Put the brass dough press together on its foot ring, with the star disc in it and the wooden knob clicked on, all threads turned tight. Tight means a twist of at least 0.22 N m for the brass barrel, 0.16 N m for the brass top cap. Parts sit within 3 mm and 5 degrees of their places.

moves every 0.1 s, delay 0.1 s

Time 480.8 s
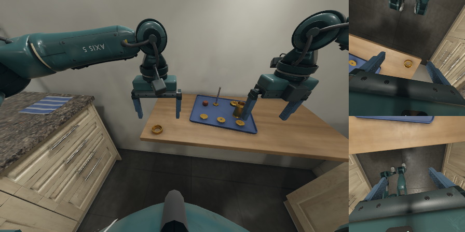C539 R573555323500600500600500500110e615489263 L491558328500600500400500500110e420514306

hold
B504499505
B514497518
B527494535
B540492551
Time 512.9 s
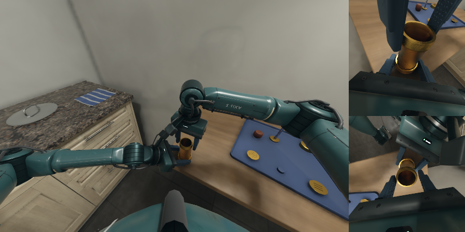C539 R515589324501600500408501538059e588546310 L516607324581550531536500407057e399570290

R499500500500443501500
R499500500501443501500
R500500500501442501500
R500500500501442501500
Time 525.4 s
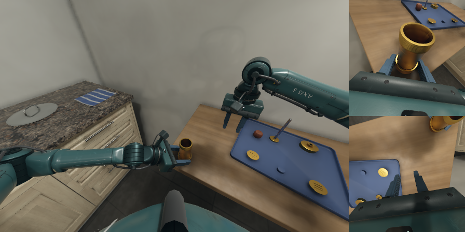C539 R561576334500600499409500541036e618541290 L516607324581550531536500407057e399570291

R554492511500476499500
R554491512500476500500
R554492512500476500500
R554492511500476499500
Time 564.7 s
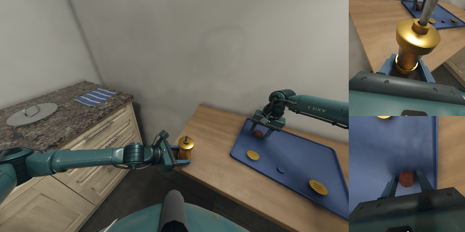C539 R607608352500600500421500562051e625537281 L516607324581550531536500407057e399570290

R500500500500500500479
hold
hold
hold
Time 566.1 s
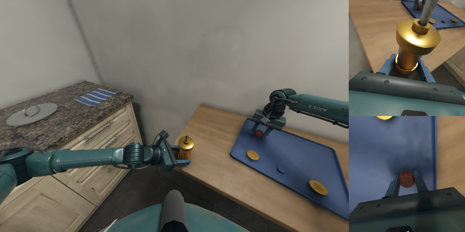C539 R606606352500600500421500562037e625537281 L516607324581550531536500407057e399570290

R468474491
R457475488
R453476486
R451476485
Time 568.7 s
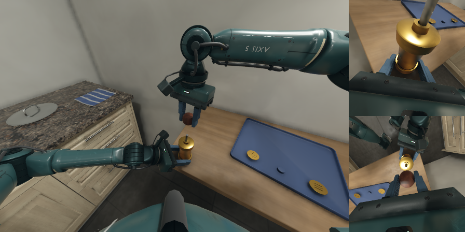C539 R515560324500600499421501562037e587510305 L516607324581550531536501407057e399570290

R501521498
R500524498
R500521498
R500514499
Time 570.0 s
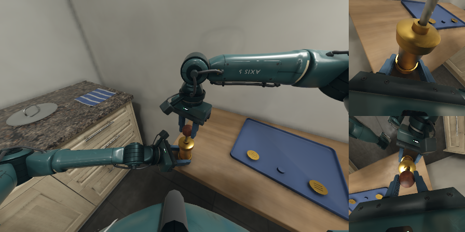C539 R515573323500600499421501562037e588516307 L516607324581550531536501407057e399570290

hold
hold
hold
R500502500
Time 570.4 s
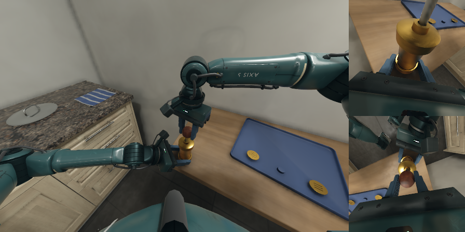C539 R515575323500600499421501562037e588517307 L516607324581550531536501407057e399570290

R500505500
R500506500
R500505500
R500503500
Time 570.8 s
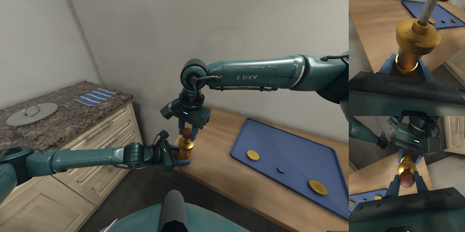C539 R515576323500600499421501562037e588517307 L516607324581550531536501407057e399570290

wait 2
R500504500
R500507500
R501510500
R501512500
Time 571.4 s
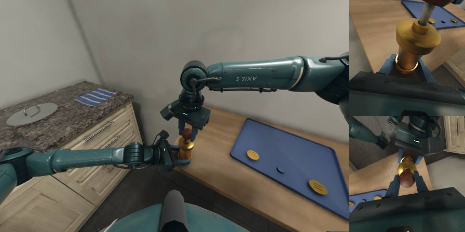C539 R515577324500600500421500562037e588518308 L516607324581550531536501407057e399570291

R501512500
R501511500
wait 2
R501503500
R501496500
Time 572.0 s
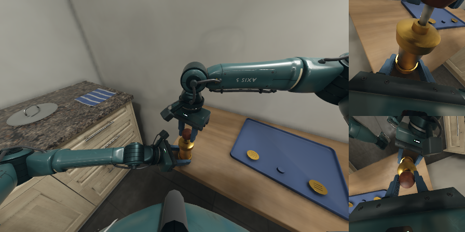C539 R515578324500600500421500562037e588518308 L516607324581550531536501407057e399570291

R501487501
R501479500
R500479500
R500483500
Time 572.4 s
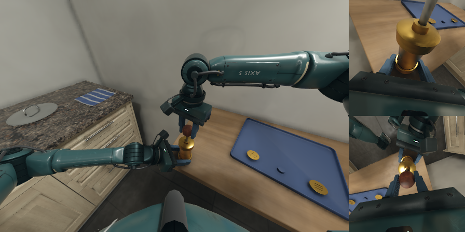C539 R515572323500600499421500562037e589516307 L516607324581550531536501407057e399570291

R500490500
hold
hold
hold
R500506500
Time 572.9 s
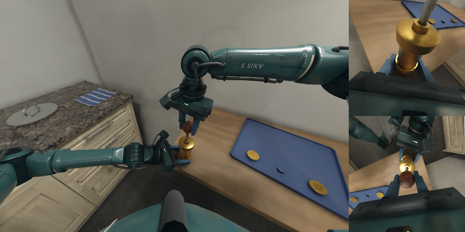C539 R515569323500600499421500562037e588514306 L516607324581550531536500407057e399570290

R500512500
R500517500
R501518500e500504501
R501515499
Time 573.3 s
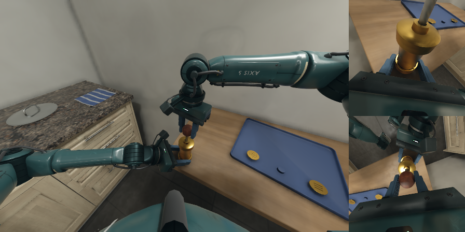C539 R515574323500600499421501562037e588516307 L516607324581550531536500407057e399570290

R500509499501500500519 L500500500500500500519
R500504500
hold
hold
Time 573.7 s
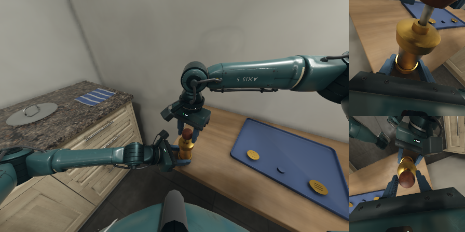C539 R515578323500600500421500562051e588517307 L516607324581550531536501407057e399570291

hold
hold
R500499500 L499500500499500500508
R500493500 L496497498
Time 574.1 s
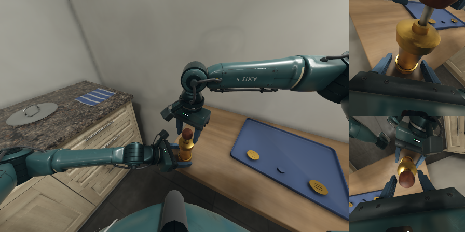C539 R515578323500600500421500562056e588517307 L516607324581550531536500407081e399570291

R500485500 L492494497
R501474499 L487490495
R503467497 L482486493
R511466490 L478483491e479480488
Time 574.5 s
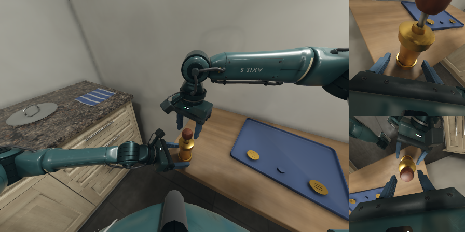C539 R516570323500600500421500562056e589515306 L512603322581550531536500407084e396567289

R519470481 L476481491e478477486
R523476476 L477482492e480478485
R523482477 L481485492e483481486
R518487483 L486489494e488486489
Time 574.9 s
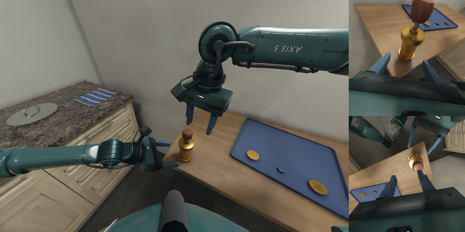C539 R523558315500600500421499562056e595509301 L502596319581550531536500407084e387559283

R512492489499500499500 L491493497e492490493
R505496495 L496497499e496495497
R501499498 Le499500499
hold
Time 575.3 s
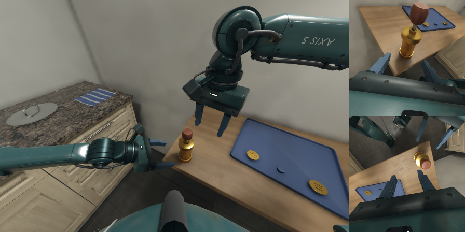C539 R528555311500600500421500562056e601508297 L499594317581550531536500407084e383554280

L500500500
hold
hold
hold
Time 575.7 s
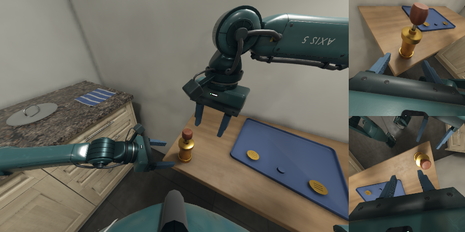C539 R528555311501600500421501562056e601508297 L499594317581550531536500407084e383555280

hold
hold
hold
hold
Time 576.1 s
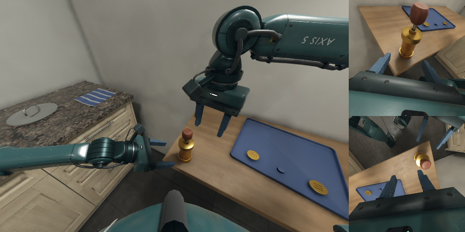C539 R528555311501600500421501562056e601508297 L499594317581550531536500407084e383555280

done
